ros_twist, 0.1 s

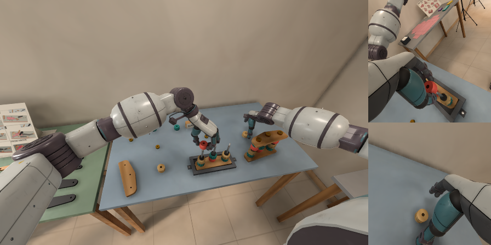R 641 -589 859, 1 1 -100, 87 -50 0, 119, tips 22 -13 151, 34 130 154, 9 130 154. L 515 -223 981, 0 0 -100, 55 84 0, 31, tips 22 -31 153, 33 -83 154, 9 -83 154. Camera 137 -22 1528, 69 -19 -70, -27 -96 0

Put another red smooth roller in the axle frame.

right_twist: {linear: {x: 0.000, y: 0.000, z: 0.000}, angular: {x: 0.00, y: 0.00, z: 0.00}}
right_gripper: {position: 0.119}
right_thumb: {thumb_x: 0.000, thumb_y: 0.000, thumb_z: 0.000}
right_index: {index_x: 0.000, index_y: 0.000, index_z: 0.000}
right_middle: {middle_x: 0.000, middle_y: 0.000, middle_z: 0.000}
left_twist: {linear: {x: 0.001, y: 0.000, z: -0.025}, angular: {x: 0.00, y: 0.00, z: 0.00}}
left_gripper: {position: 0.016}
left_thumb: {thumb_x: -0.008, thumb_y: 0.013, thumb_z: 0.010}
left_index: {index_x: 0.000, index_y: 0.000, index_z: 0.000}
left_middle: {middle_x: 0.000, middle_y: 0.000, middle_z: 0.000}
